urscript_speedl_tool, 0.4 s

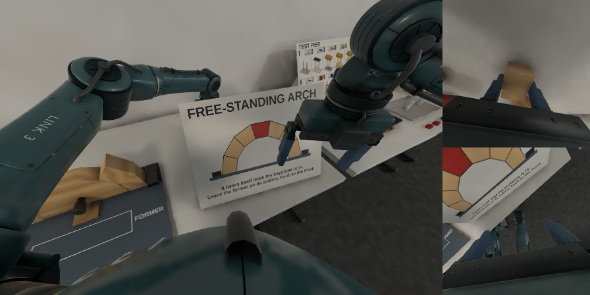R 181 246 201, 0 100 0, 100 0 -9, 110. L -45 421 550, -2 97 22, -99 0 -11, 49. Base. Camera 454, 0 72 70, 100 0 0

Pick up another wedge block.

speedl(in_tool([0.000, 0.000, 0.000, 0.00, 0.00, 0.00]), a=5) # right
rq_move(74) # right
speedl(in_tool([-0.006, 0.025, -0.085, -0.03, 0.13, -0.17]), a=5) # left
rq_move(164) # left
set_base([0.000, 0.000, 0.000])
